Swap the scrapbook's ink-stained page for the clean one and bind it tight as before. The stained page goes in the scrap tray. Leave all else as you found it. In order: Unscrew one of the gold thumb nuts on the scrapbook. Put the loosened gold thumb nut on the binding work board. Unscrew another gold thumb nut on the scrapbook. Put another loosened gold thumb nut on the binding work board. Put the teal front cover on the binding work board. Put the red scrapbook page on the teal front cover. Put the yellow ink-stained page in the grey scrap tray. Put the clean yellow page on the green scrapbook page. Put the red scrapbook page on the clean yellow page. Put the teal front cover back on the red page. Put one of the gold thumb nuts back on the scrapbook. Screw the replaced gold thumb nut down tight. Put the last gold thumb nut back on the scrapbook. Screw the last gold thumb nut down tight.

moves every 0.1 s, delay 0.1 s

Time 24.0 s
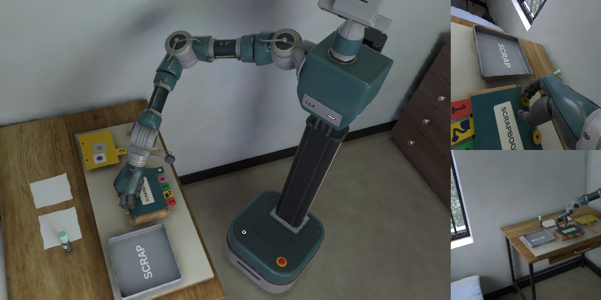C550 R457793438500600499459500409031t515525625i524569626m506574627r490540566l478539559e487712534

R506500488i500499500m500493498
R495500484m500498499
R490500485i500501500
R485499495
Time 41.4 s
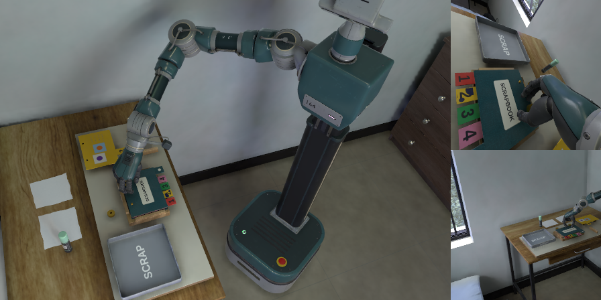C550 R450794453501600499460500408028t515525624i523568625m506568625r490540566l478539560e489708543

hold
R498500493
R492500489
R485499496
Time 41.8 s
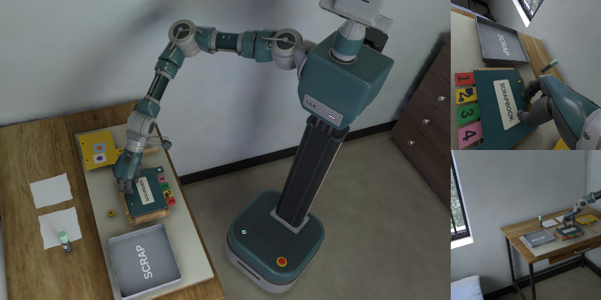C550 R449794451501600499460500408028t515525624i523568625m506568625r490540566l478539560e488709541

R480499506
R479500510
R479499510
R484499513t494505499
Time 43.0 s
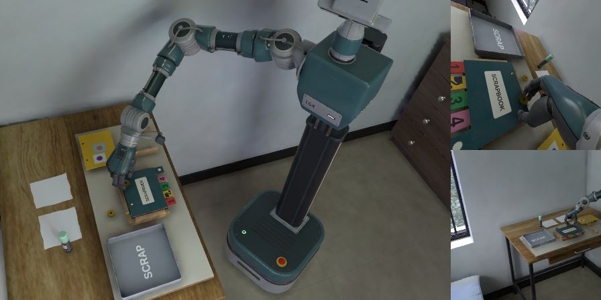C550 R445794457500600499459499409032t515525624i523572626m506572626r490540566l478539560e489707545

R506500488i500499500m501493499
R495500484m500498500e495503484
R491500485
R485499496
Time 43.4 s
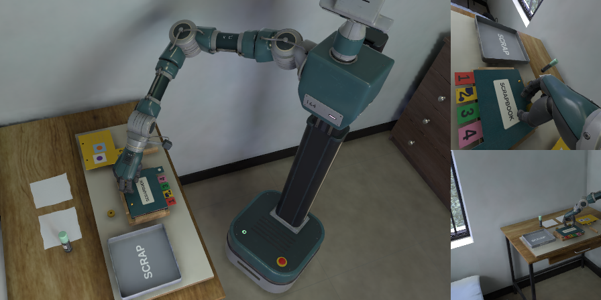C550 R449794452501600499459500409028t515525624i524568625m506568625r490540566l478539560e489708542

R481499507
R479499510
R479499509
R484499512
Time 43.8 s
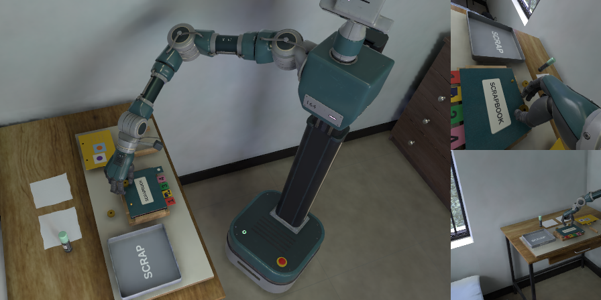C550 R443794453501600499460500409033t522520625i524568626m506568625r490540566l478539560e488709539

R494499516t494508499
R503499519t499502500
R509498515
R518498503
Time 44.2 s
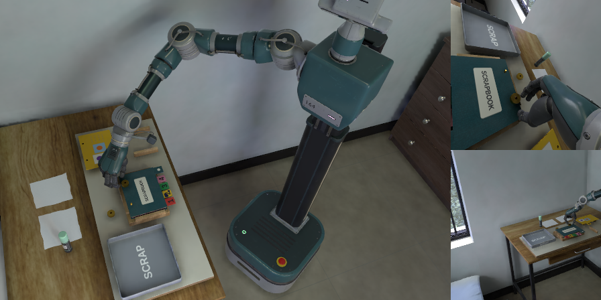C550 R438794460501600499460499409027t514526624i524568626m506568625r490540566l478539560e489708544

R525499492
R531500487
R534501489i501493499
R522500490i500495499
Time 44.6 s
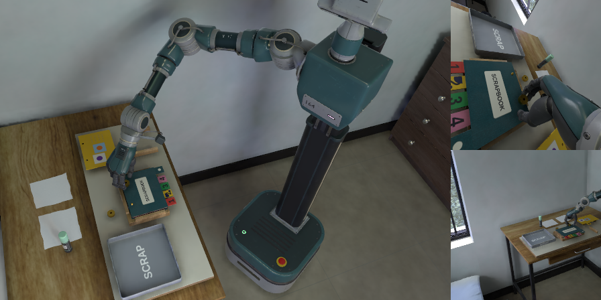C550 R447794457500600499459499409031t515526624i524570626m506573627r490540566l478539560e489707545

R506500488i500499499m501494498
R495500484
R491500485i500501500
R485499496m500501500
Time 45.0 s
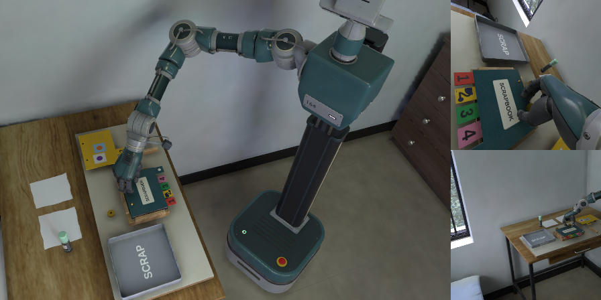C550 R449794452501600499460500409027t515525624i524568625m507568625r490540566l478539560e488709541

R480498506e498500494
R479499509e498500494
R479499509
R484499513t494505499
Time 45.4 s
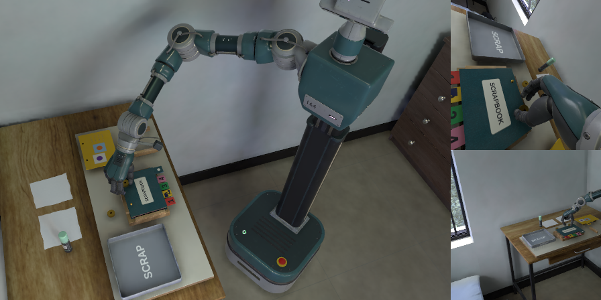C550 R443794452501600499460500408033t523520625i524568625m507569625r490540566l478539560e488709539

R494499517t494508498
R503498519t498503499
R509497515t499500500
R517499503
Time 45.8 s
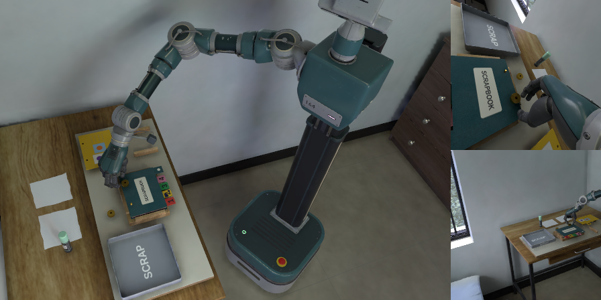C550 R438794459501600499459499409027t514526624i524568625m507569625r490540566l478539560e489708543

R525500492
R532500487
R535500488i501493499
R520500490m500496499
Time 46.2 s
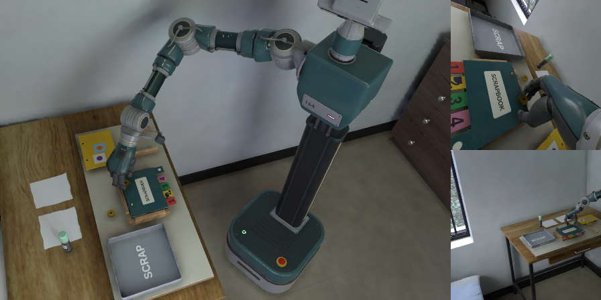C550 R447793456500600499459499409032t515525624i524570625m507574626r490540566l478539560e489707545

R504500488i500499500m500495499
R494500484m500499500
R491500485i500501500
R486499496
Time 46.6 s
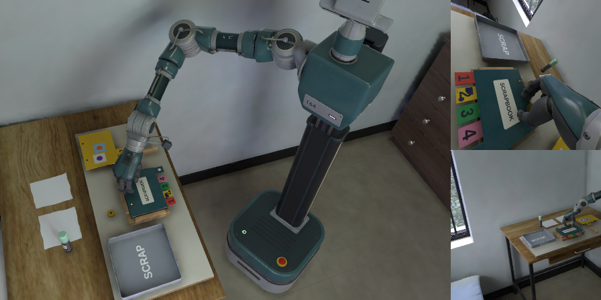C550 R449794451501600499460500409028t515525624i524568625m507568625r490540566l478539560e488709541

R481498507
R479498510
R479498507
R487499510t498507499
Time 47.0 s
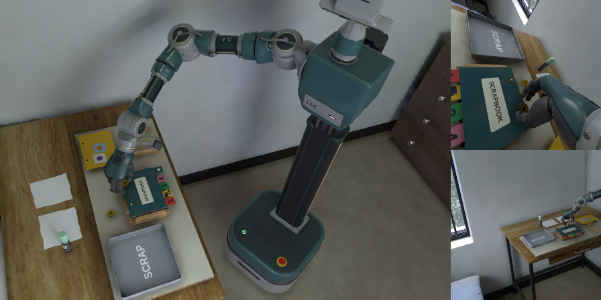C550 R440794454501600499459500409033t515521625i524568625m507568625r490540566l478539560e488710539

R496500516
R501499514t500501500
R502498506
hold
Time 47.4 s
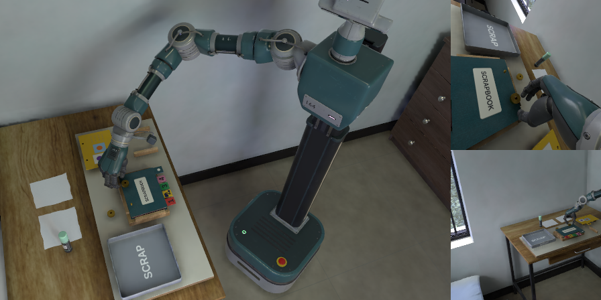C550 R438794458501600499460499409028t515526624i524568625m507568625r490540566l478539560e489709542

hold
R504499504
R507498508
R515498502e500493505
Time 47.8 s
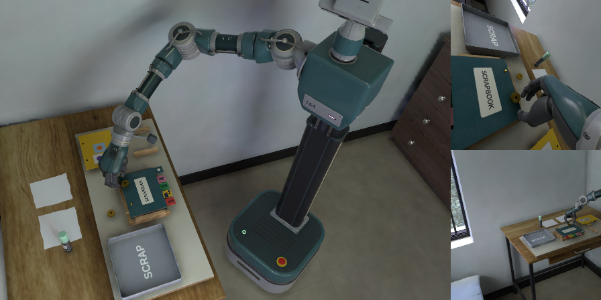C550 R438794459501600499460500408028t515526624i524568625m507568625r490540566l478539560e489709544

R524498492
R530498487500499500500
R531500490i499495499
R519500490
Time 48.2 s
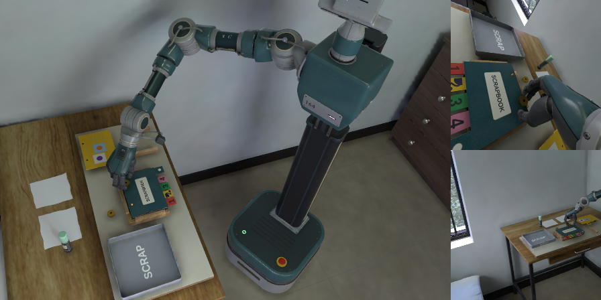C550 R447793456500600499460499408030t515526624i524569625m507572626r490540566l478539560e489706545

R504500488i500499500m500496499
R494499484m500499500
R491500485
R486499496
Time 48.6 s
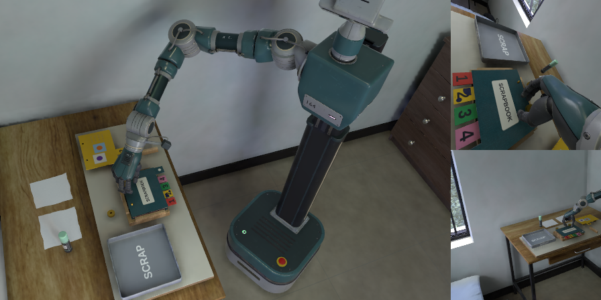C550 R449793452501600499460500408028t515526624i524568625m507568625r490540566l478539560e488708542

R481498506
R478498509
R478499508
R486500511t494508499
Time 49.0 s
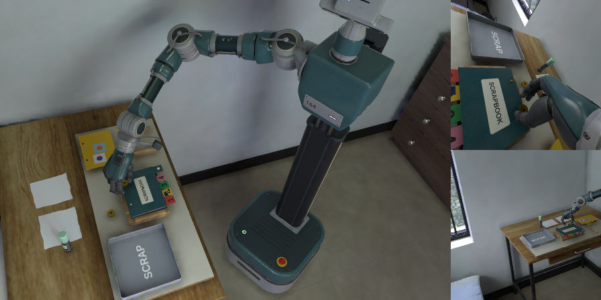C550 R442793452501600499460500408035t519518625i524568625m507568625r490540566l478539560e488709539

R497500517t498506499
R504497520t500501500
R508497515
R516499502
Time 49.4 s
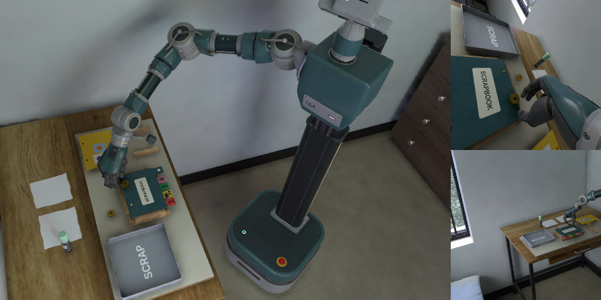C550 R438793458501600499460499408027t514526624i524568625m507568625r490540566l478539560e489709542

R524500491
R531499487
R532500491e500495502
R519500491
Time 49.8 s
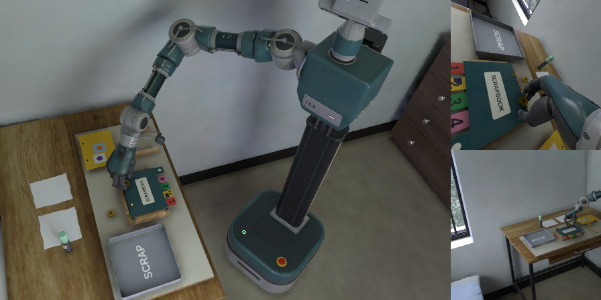C550 R447793456500600499460499408030t515526624i524569625m507572626r490540566l478539560e489707545

R503500488m500496499
R494500484m500499500
R492499484
R486499495
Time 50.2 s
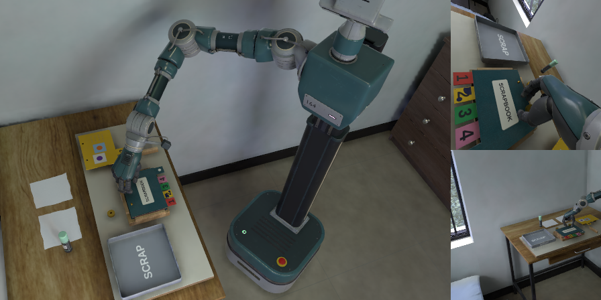C550 R449793452501600499460500408027t515526624i524568625m507568625r490540566l478539560e488708541

R481498507
R479498510
R478499509
R483499512t494506499
